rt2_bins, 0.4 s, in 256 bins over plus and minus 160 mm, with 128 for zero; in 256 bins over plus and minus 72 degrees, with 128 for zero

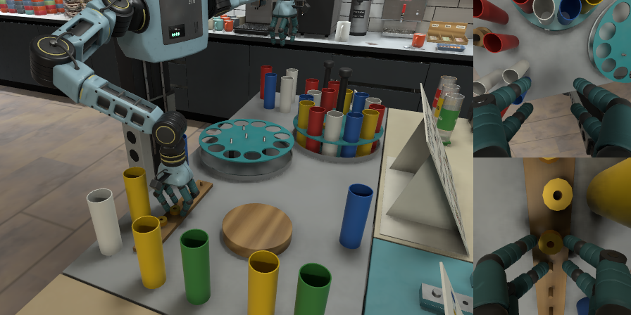R 421 -389 26, 0 1 -100, -98 -21 0, 30, tips 19 -25 131, 19 21 131, -19 21 131, -19 -12 128. L 348 271 331, 0 0 -100, -5 -100 0, 50, tips 19 33 131, 19 -33 131, -19 -33 131, -19 33 131. Base. Camera 969 -907 593, -50 71 -50, 82 58 0

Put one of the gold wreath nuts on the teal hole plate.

0 128 128 161 128 128 128 245 128 136 124 128 119 121 128 121 123 128 134 125 128 128 128 128 128 128 141 128 128 128 128 128 128 128 128 128 128 128 128 128 128 128
